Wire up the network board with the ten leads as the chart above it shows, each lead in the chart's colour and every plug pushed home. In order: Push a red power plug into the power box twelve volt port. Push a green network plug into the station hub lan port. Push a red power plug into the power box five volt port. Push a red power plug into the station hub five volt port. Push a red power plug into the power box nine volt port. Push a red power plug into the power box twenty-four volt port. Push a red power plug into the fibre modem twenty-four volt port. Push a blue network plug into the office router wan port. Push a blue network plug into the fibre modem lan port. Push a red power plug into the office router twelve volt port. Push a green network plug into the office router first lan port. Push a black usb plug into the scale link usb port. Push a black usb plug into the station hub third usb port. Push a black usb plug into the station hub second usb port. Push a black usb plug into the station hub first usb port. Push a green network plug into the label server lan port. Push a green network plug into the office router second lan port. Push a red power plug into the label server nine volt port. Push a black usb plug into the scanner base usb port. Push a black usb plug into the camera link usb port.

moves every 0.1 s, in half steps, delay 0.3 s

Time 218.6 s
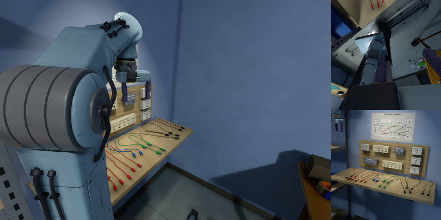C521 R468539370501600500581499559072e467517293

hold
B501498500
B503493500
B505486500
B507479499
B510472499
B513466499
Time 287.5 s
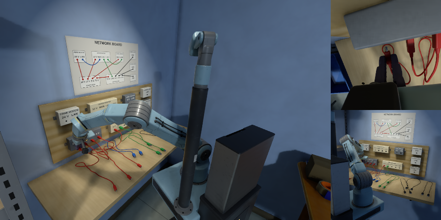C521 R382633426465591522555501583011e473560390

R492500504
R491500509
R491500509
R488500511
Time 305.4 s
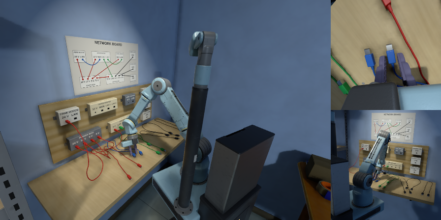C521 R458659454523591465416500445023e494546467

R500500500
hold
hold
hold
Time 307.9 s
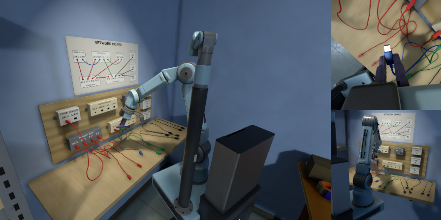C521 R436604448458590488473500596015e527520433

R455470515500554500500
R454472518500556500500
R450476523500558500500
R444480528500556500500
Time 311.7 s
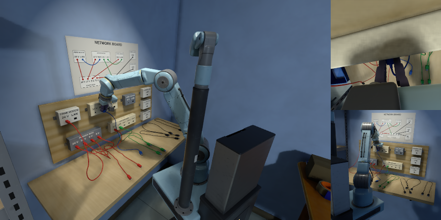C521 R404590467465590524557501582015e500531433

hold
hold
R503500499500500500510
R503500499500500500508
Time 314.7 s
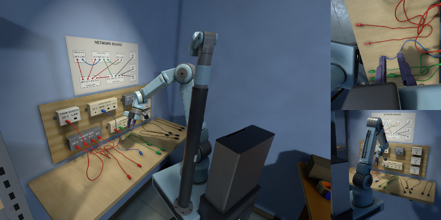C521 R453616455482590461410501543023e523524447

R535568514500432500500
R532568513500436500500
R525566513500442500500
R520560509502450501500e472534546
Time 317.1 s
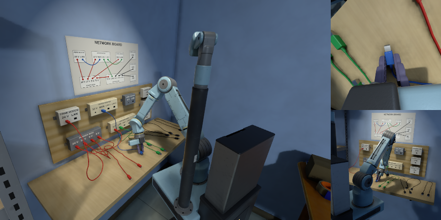C521 R467659460523591464416500446015e503546475

hold
R500490500500502500500
R499476497500508500500
R491452489500524500500
R480434478500540500500
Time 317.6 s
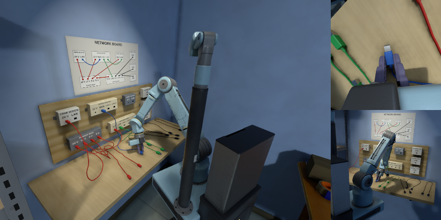C521 R467659460523591464416500446015e504545475

R470426469500552500500
R462426462498560499500
R457430458498564499500
R453434457500564500500
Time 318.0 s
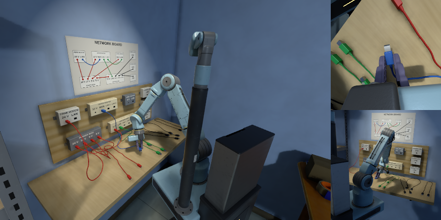C521 R464647457514591460406500467015e511537468

R449436456500564500500
R448438455499564502500
R445440456499566502500
R444444458500564500500
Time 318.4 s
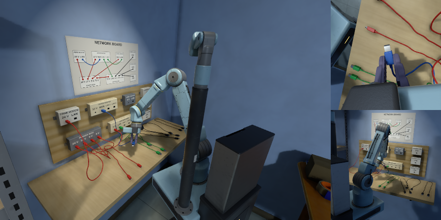C521 R454632448494591458401500515015e517528455

R442448460500562500500
R442448460500562500500
R445452463499558502500
R448458468499554502500
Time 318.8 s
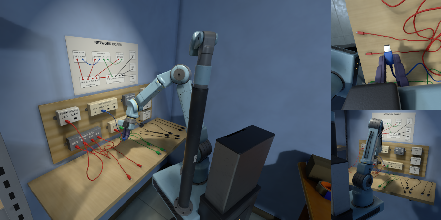C521 R442619438475590466420500560015e520523442

R446462472498552499500
R446464473500550500500
R448466474500550500500
R445464475500552500500
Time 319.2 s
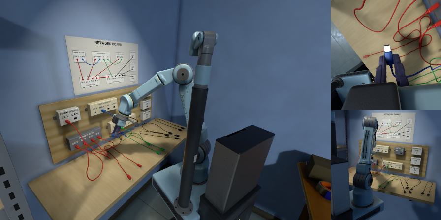C521 R430609430462590479453500588015e520522433

R442466478500552500500
R437468481500554500500e458514456
R429468485500560500500
R424470487500562500500
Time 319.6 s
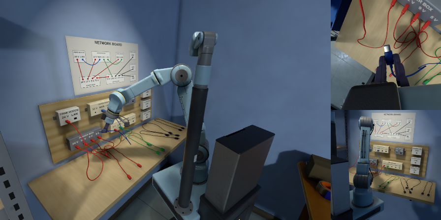C521 R418601425457590495489500599015e515523426

R423476497500560500500
R424480506500550500500
R432488513500536500500
R441496518499522502500
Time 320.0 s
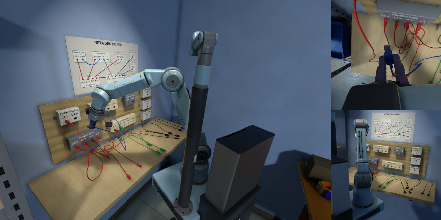C521 R402594422459590514533500594015e501530416

R456500519499510502500
R472500516
R484500509
R495502503500500500500
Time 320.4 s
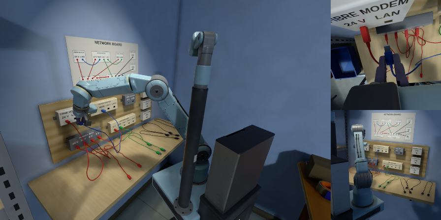C521 R388592424464590524555500584015e488538414

R499500502
hold
R500500500
hold
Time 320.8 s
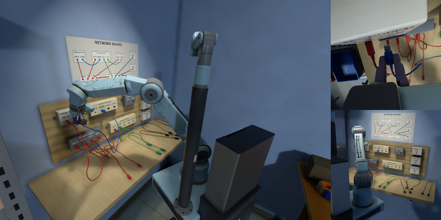C521 R385592426464590524555500583015e486540414

hold
hold
hold
hold
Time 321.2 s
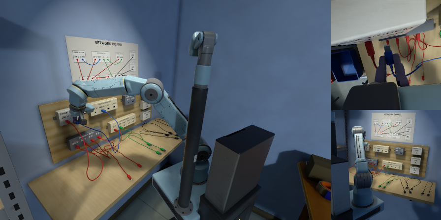C521 R385592426464590524555500583015e486540414

hold
hold
hold
hold
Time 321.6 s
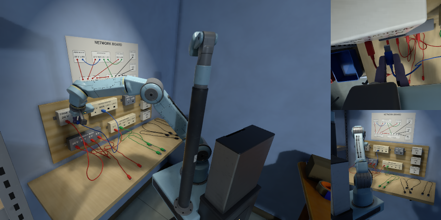C521 R385592426464590524555500583015e486540414

R499498502
R501498504
R502496507
R504496508
R503496509
R501496509500502500500
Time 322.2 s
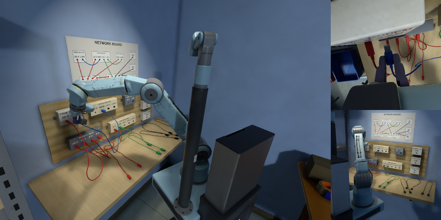C521 R385592427464590524555500583015e486540415

R499496508
R497498508
R497498508
R496498507
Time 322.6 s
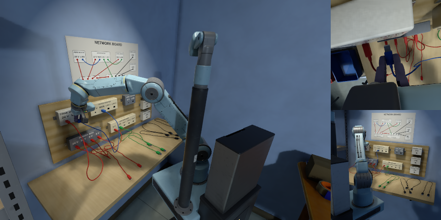C521 R386591429464590524556500583015e486539415

R492498506
R490500505
R492500506
R492500506
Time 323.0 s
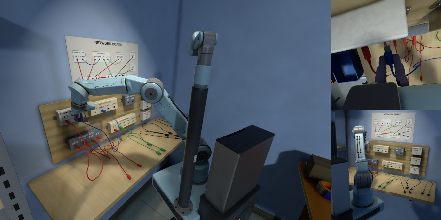C521 R385590431464590524556500583015e485540416

R491500508
R489498509
R489500509
R489500509
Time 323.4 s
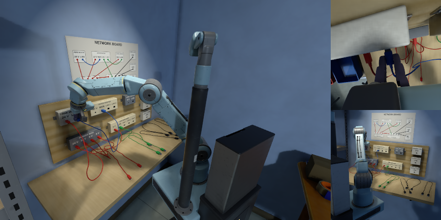C521 R383590431464590524556500583015e483542417

R485500512
R483500513
R485500512
R492500506
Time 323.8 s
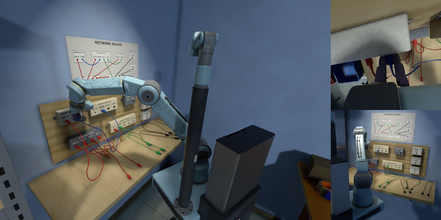C521 R382590432465591524556500583015e481544417

R497500503
R499500502
R502500501
hold
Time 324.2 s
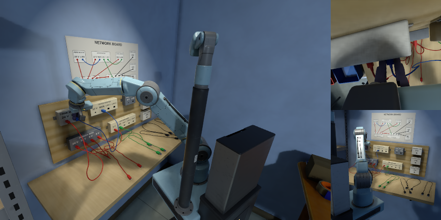C521 R381590433465591524556500583015e481544417

R503498499
hold
hold
hold
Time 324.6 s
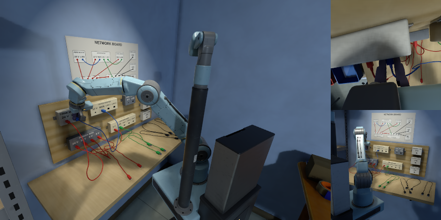C521 R381591433464590524556500583015e482543417

hold
R503498499500500500510
R502498501500500500508
hold
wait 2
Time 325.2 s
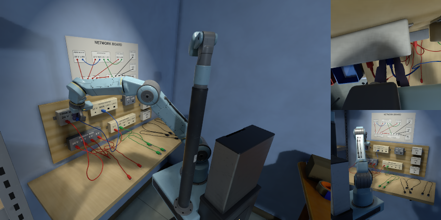C521 R381590433464590524556500583018e482543417

R500498500
R501496498
R506490494
R519482487500504500500
R544472477500514500500
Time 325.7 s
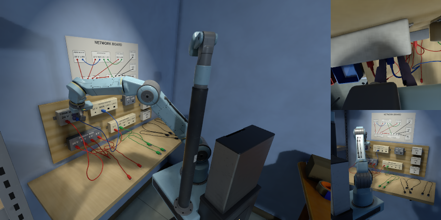C521 R381590433464590524556500583023e482543417

R567468470500528500500
R580472470500548500500
R580482476501562498496
R580492480499568497500
